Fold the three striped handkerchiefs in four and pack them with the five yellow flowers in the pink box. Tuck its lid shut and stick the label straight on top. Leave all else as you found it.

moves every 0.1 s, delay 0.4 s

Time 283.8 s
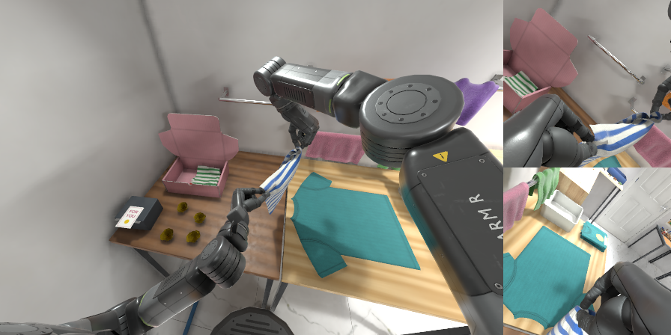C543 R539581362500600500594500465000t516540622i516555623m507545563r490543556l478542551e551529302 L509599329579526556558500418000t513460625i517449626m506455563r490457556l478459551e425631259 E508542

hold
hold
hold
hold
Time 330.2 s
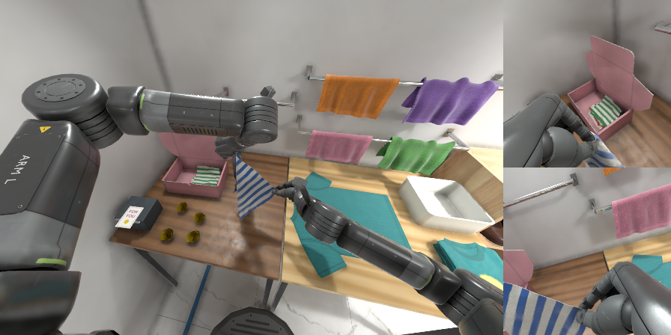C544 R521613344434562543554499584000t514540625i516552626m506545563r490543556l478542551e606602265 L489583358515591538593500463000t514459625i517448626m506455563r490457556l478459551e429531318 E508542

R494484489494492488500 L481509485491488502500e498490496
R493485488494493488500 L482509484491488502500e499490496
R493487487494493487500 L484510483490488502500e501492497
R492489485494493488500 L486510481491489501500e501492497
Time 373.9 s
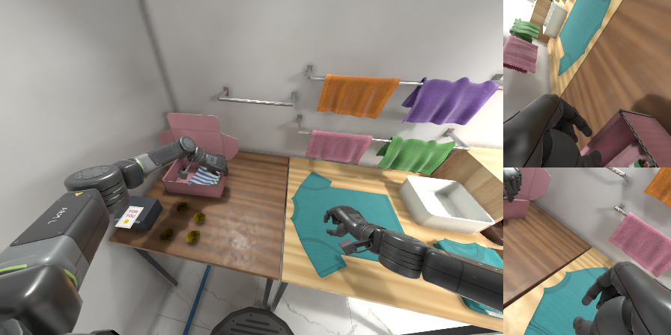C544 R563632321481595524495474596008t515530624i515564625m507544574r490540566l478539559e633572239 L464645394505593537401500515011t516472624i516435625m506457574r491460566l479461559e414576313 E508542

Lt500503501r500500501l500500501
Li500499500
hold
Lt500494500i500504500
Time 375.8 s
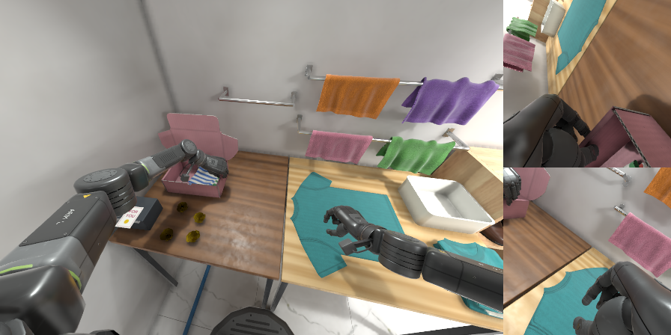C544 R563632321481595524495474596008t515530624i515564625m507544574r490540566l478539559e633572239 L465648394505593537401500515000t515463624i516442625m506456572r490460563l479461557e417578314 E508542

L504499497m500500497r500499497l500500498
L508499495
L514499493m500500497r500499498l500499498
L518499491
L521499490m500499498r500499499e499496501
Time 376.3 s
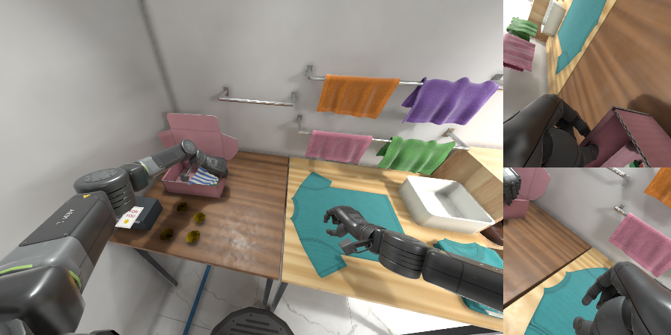C544 R563632321481595524495474596008t515530624i515564625m507544574r490540566l478539559e633572239 L465648394505593537401500515000t515462624i516442625m507456568r490460560l479460554e417578314 E508542

L522499489
L522498489t501490497m500499498r499499499l500499499
L522498489
L522498489
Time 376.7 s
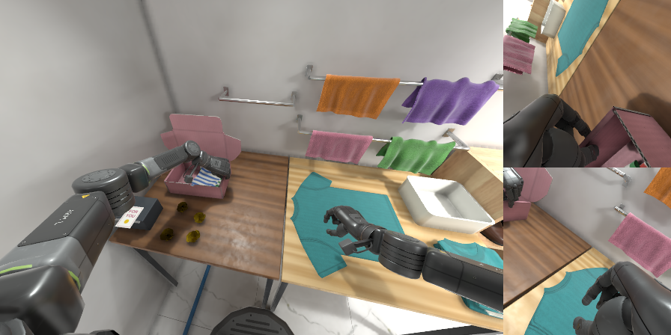C544 R563632321481595524495474596008t515530624i515564625m507544574r490540566l478539559e634572239 L469648392505593537401500514000t515463624i516443625m507456565r490459557l479460552e416578313 E508542

L521499489500501500500r500499499
L521499489
L521499489e504495503
L522499488
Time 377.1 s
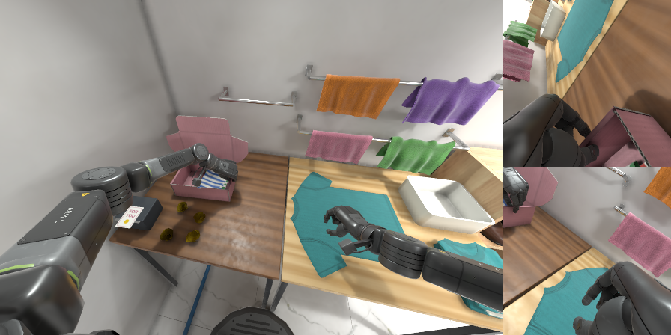C544 R563632321481595524495474596008t515530624i515564625m507544574r490540566l478539559e633572239 L478648388505593537401500515000t515463624i516443625m507455563r490458556l478459551e416577314 E508542

L521499488
L521498488500501500500
L521499488
L521499488
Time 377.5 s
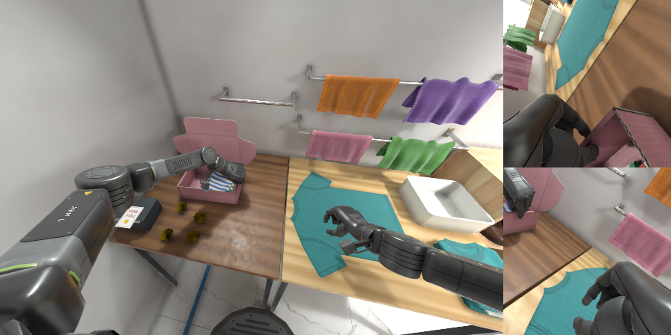C544 R563632321481595524495474596008t515530624i515564625m507544574r490540566l478539559e633572239 L486648384505593537401500515000t515463624i516443625m507455562r490457556l478459551e417576314 E508542

L520499487500501499500
L521498486e508495504
L521499487
L521499488501501500500
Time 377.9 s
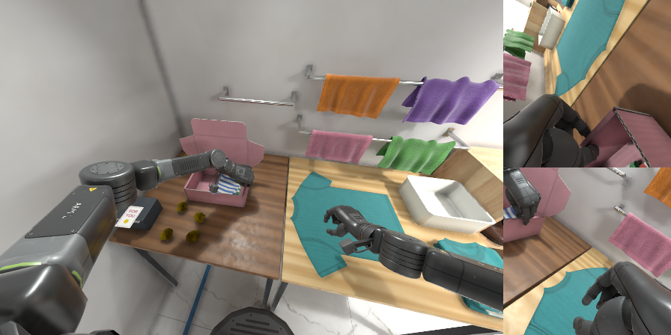C544 R563632321481595524495474596008t515530624i515564625m507544574r490540566l478539559e633572238 L495648380506593537401500516000t515463624i517443625m507455562r490457556l478459551e420574316 E508542

L520499487
L520498487500501500500
L521499487
L521499487500501500500
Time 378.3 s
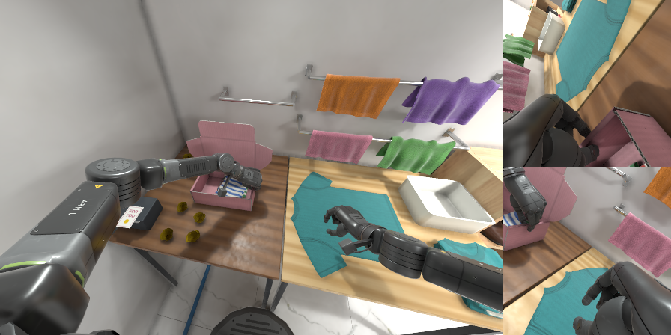C544 R563632321481595525495474596008t515530624i515564625m507544574r490540566l478539559e633572239 L503648375507593537401500517000t515463624i517443625m507455562r490457556l478459551e423573317 E508542

L520499486e513493504
L520498486500501500500e513493504
L520498486500501500500e514493504
L520499486e513495503
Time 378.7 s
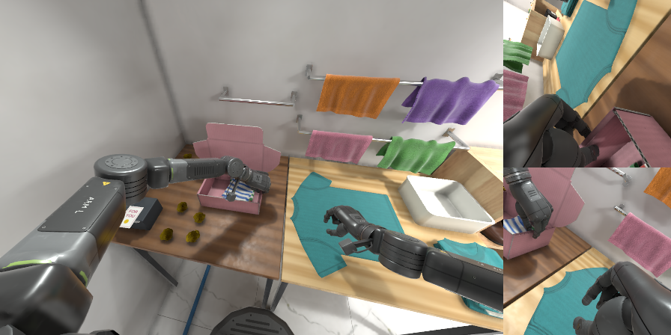C544 R563632321481595524495474596008t515530624i515564625m507544574r490540566l478539559e633572239 L512648370507593537402500518000t515463624i517443625m507455562r490457556l478459551e427572318 E508542

L519499486500501499500e514494503
L519499486
L517498487500501500500
L514499490
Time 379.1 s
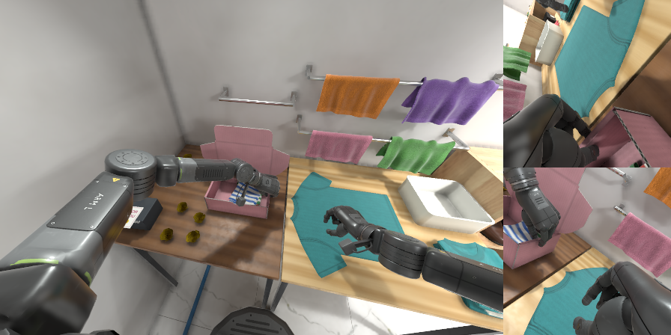C544 R563632321481595524495474596008t515530624i515564625m507544574r490540566l478539559e633572239 L520648365507593537402500519000t515463624i517443625m507455562r490457556l478459551e432569320 E508542

L510499492
hold
hold
L499499499
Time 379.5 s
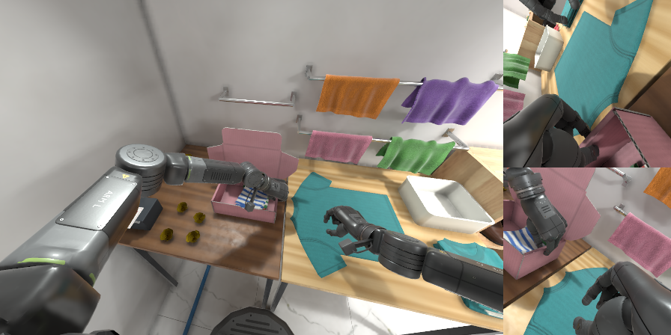C543 R563632321481595525495474596008t515530624i515564625m507544574r490540566l478539559e633572239 L527648360508593537402500520000t515463624i517443625m507455562r490457556l478459551e438567321 E508542

hold
hold
L500498499t500495499i500504499
Lt501500500i500500501
L499497499t500501500i500499500
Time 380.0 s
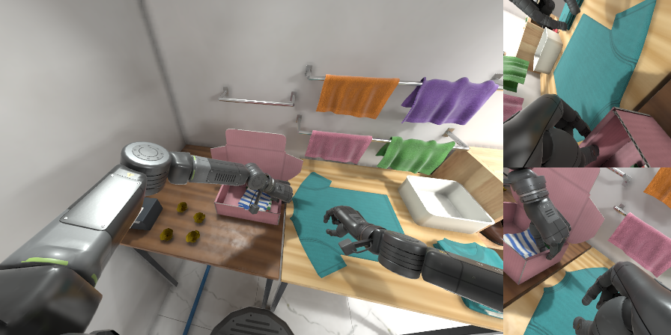C543 R562632321481595524495474596008t515530624i515564625m507544574r490540566l478539559e633572239 L530648358508593537402500521000t515463624i517443625m507455562r490457556l478459551e440566321 E508542

Lt500501500i500499500
Lt500502499i500498499
L499498500t500503499i500497499
Lt500506500i499494500m500501504r500500503l500500502
Li499495500r500501503l500501503
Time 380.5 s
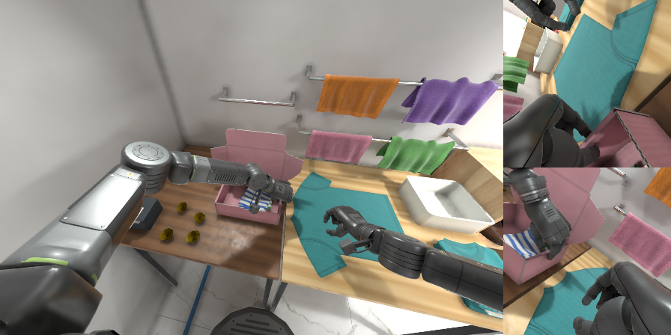C543 R562632321481595524495474596008t515530624i515564625m507544574r490540566l478539559e633572239 L530648358508593537402500521001t515465625i516442626m507455562r490457556l478459551e440566321 E508542

L499499499m500501508r500502507l501502506
L499496498m500500504r500501504
L497489497499501500500l500500503
L496484497m500500502r500500502l500500502
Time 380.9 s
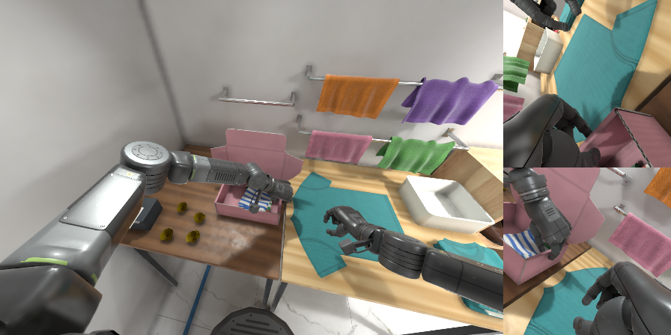C543 R563632321481595525495474596008t515530624i515564625m507544574r490540566l478539559e633572239 L530648358508593537402500521007t515469624i516437625m507456564r490458557l478459552e440566321 E508542

L496482497498500500500
L496482497498500500500r500500502
L496482497m499500502r500500502l501500501
L497486497499500500500m499500502
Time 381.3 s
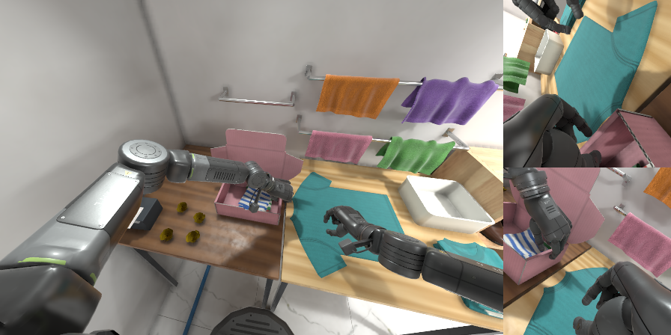C543 R562632321481595524495474596008t515530624i515564625m507544574r490540566l478539559e633572239 L530645357508593536402500521010t515471625i515435625m507456569r490459562l478460557e439565322 E508542

L498491498m500500502l500500501
Lm500500502r500501501
hold
hold
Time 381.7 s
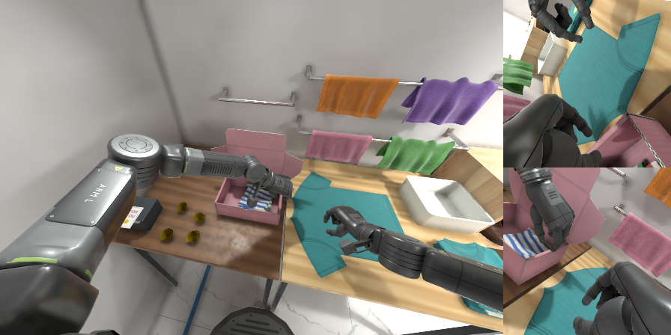C543 R562632321481595524495474596008t515530624i515564625m507544574r490540566l478539559e633572239 L529639357508594534402500521010t515471625i515435625m506457572r490459565l479461559e436561322 E508542

L491497498t500506500i500495500e494495500
L481494497499500501500t500511500i500489500e486492499
L468490496498500501500t500516500i500484500e473489496
L459488494497500502500t500517500i500483500
L452488494498500502500t500513500
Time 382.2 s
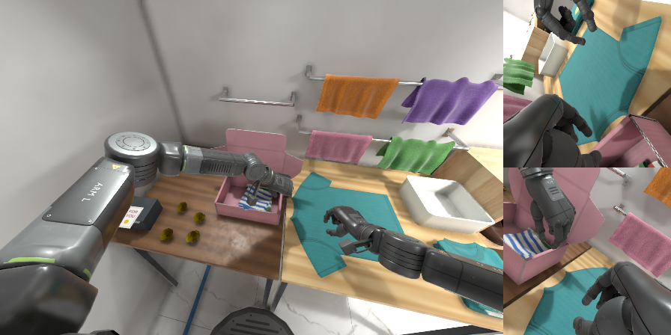C543 R563632321481595524495474596008t515530624i515564625m507544574r490540566l478539559e633572239 L529638356507594534402500521010t515471625i515435625m506457574r490460566l478461559e435560322 E508542

L451490493498500502500i500494500
L450492493497500502500
L452494493497500503500e464496485
L452496494497500503500e465496483
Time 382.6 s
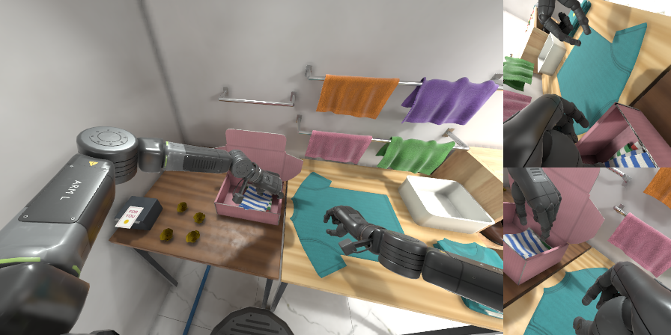C543 R562632321481595525495474596008t515530624i515564625m507544574r490540566l478539559e633572239 L516634355506595532402499521038t515489625i516416625m506457574r490460566l478461559e426556321 E508542

L450497494497500503500e464497480
L448498494497500502500e463500477
L447501493498500502500e464502475
L444504492498500502500e464503472
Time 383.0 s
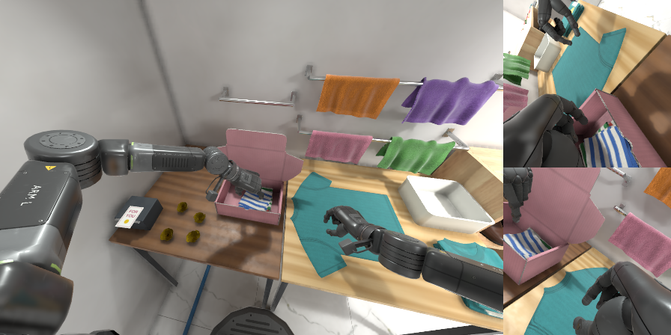C543 R563632321481595524495474596008t515530624i515564625m507544574r490540566l478539559e633572239 L497631352503596529402496521044t515494625i515413625m506457574r490460566l478461559e410554315 E508542

L442506492498500502500e467505471
L443509493498500502500e471504472
L447512494498500502500e476506474
L456515495498500502500e483507480
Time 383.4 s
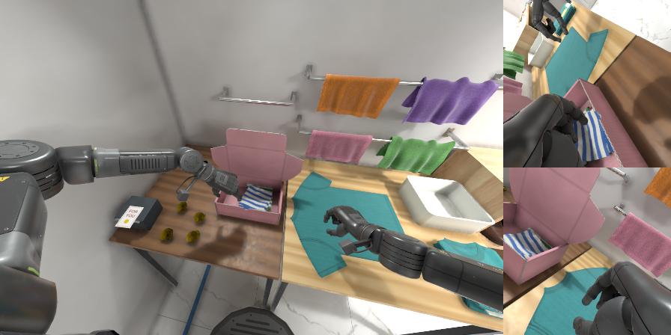C544 R563632321481595524495474596008t515530624i515564625m507544574r490540566l478539559e633572239 L476631350500597526402494521044t515494625i515413625m506457574r490460566l478461559e396554306 E508542

L464517497498500502500e489507486
L476525499e497509496
L485530501e501511500
L494531501e506513506
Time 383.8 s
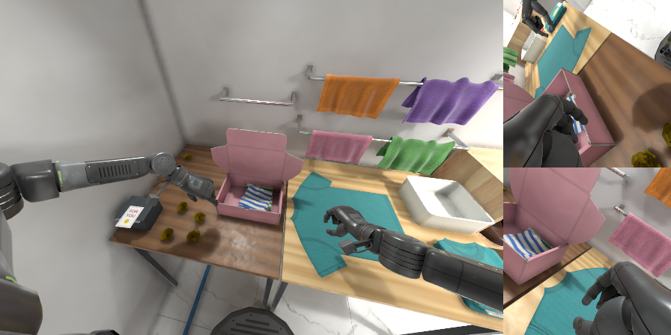C543 R563632321481595525495474596008t515530624i515564625m507544574r490540566l478539559e634572239 L454636348498597524403493522044t515494625i515413625m506457574r490460566l478461559e384556296 E508542

L497526501
L499517500
hold
hold
